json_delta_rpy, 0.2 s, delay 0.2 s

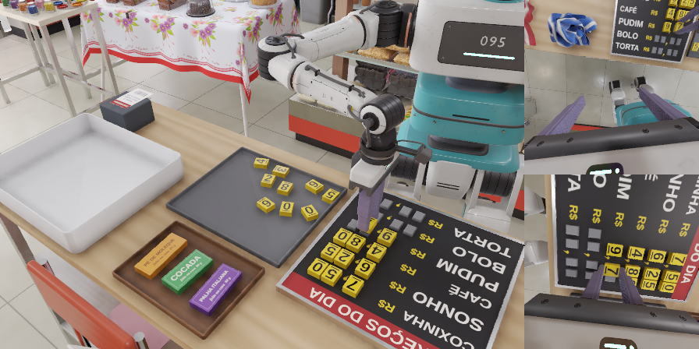R 449 -177 902, 0 0 -100, 96 -27 0, 35. L 266 158 1159, 0 0 -100, 0 -100 0, 128. Base. Camera 1171 -112 1573, -73 -31 -61, -36 93 -5

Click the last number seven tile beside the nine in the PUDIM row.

{"right": {"position": {"x": -0.1, "y": 0.1, "z": -7.2}, "grip": 0.20}}
